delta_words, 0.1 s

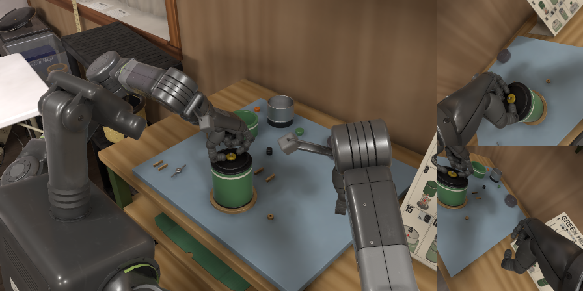R 188 560 586, -1 100 0, 33 1 94, 16, tips 17 25 106, 17 69 108, 6 44 74, -10 40 66, -21 39 59. L -9 610 791, 0 100 0, -90 0 -44, 15, tips 17 -26 107, 17 -68 108, 7 -43 72, -10 -39 63, -22 -40 56. Base. Camera 745, -4 59 81, 100 6 0

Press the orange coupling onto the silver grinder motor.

R right 0 open 1t500500500i500500500m500500500r500500500l500500500 L right 0t499501500i500500500m500500502r500500503l500500503 B500500500
